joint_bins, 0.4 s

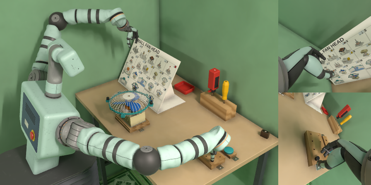R joints 70 95 -60 77 147 -65 -32, 575 -472 66, 0 1 -100, 77 64 1, 24, tips 13 21 104, 20 58 105, 5 58 105. L joints 160 60 -130 84 -95 79 -141, 628 219 312, 0 0 -100, -94 -34 0, 28, tips 13 -11 104, 12 -68 105, 5 -37 62. Torso joints 128. Base. Camera -167 -1153 1006, 43 73 -54, 84 -54 -5

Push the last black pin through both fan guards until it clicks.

128 128 127 128 129 129 127 77 128 128 128 128 128 128 128 128 128 128 128 128 128 128 128 128 90 128 128 128 128 128 128 128 128 128 128 128 128 128
